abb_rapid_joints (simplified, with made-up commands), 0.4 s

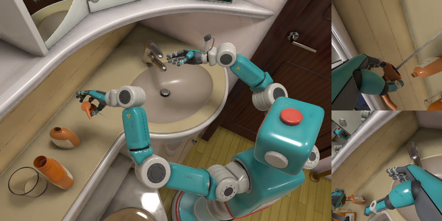R joints 125 -10 -82 34 -58 46 -90, 439 187 1113, -15 98 -11, 88 8 -46, 63, tips 10 -8 81, 14 69 82, 3 70 83, -8 70 80, -19 69 68. L joints 146 68 -110 74 47 -85 -9, 368 477 1049, -19 76 -62, -97 -26 -2, 32, tips 15 -13 83, 14 -46 84, 3 -65 82, -9 -76 78, -22 -75 63. Torso joints 225. Camera 6 412 1630, 44 -24 -87, -31 -94 10
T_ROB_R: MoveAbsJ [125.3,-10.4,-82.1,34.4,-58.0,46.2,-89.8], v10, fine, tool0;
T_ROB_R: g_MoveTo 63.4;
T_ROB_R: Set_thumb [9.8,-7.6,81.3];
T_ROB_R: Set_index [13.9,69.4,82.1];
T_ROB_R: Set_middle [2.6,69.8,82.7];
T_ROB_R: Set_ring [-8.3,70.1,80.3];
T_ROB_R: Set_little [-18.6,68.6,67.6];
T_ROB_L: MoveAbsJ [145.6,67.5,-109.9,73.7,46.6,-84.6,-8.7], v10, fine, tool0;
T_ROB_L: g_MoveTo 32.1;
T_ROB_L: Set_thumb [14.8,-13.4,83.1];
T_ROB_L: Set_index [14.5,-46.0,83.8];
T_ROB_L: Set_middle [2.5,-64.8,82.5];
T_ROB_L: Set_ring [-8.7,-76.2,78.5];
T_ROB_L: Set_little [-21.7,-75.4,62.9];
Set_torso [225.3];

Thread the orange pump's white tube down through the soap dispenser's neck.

T_ROB_R: MoveAbsJ [125.4,-10.3,-82.1,34.4,-58.0,46.2,-89.7], v10, fine, tool0;
T_ROB_L: MoveAbsJ [143.6,64.9,-108.8,50.3,42.9,-61.1,-32.9], v300, fine, tool0;
T_ROB_L: g_MoveTo 16.9;
T_ROB_L: Set_thumb [15.0,-22.0,81.8];
T_ROB_L: Set_index [13.9,-37.6,82.0];
T_ROB_L: Set_middle [2.5,-64.9,82.5];
T_ROB_L: Set_ring [-8.6,-75.4,77.9];
T_ROB_L: Set_little [-21.7,-75.5,62.9];
